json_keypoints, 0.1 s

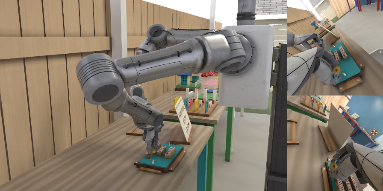R 457 -85 93, 1 1 -100, -65 -76 -1, 21, tips 15 29 134, 26 67 136, 6 66 135, -11 46 60. L 387 100 84, 0 0 -100, -8 100 0, 22, tips 15 -30 134, 26 -69 136, 7 -67 135, -11 -47 60. Base. Camera -23 1091 543, 40 -89 -21, -91 -41 -1
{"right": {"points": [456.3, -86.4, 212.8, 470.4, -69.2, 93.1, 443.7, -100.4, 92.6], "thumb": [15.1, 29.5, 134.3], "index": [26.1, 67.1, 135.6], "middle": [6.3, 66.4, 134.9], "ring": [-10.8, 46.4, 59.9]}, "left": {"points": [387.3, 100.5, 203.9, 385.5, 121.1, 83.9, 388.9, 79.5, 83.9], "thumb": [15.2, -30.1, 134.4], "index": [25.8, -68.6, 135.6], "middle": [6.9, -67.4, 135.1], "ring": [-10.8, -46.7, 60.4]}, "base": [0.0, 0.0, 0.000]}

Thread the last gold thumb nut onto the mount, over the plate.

{"right": {"points": [410.0, -99.2, 212.5, 412.5, -86.1, 92.5, 406.7, -111.9, 92.5], "thumb": [16.1, 43.3, 130.6], "index": [24.8, 60.1, 133.5], "middle": [6.7, 60.4, 132.1], "ring": [-10.8, 46.2, 60.2]}, "left": {"points": [387.2, 100.7, 204.2, 386.0, 113.8, 84.2, 388.2, 87.2, 84.3], "thumb": [15.3, -41.7, 131.3], "index": [24.7, -61.7, 133.7], "middle": [6.7, -63.3, 134.0], "ring": [-10.8, -46.8, 60.4]}, "base": [0.2, 0.0, 0.000]}
